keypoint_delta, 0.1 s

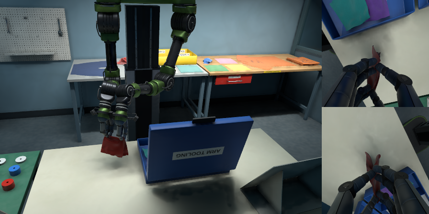R -255 689 1059, 7 100 -3, 32 1 95, 0, tips 0 -8 145, 12 3 145, -12 4 147. L -178 689 1035, -1 100 -1, -17 -1 -98, 0, tips 0 8 145, 12 -5 147, -12 -4 146. Base. Camera 864, 1 44 90, 100 -3 0

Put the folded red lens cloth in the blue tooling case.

R530487487502499499498500500t500530480i500480488m500474484 L536487498498499496494500496t500469480i500526485m500522487 B500500500
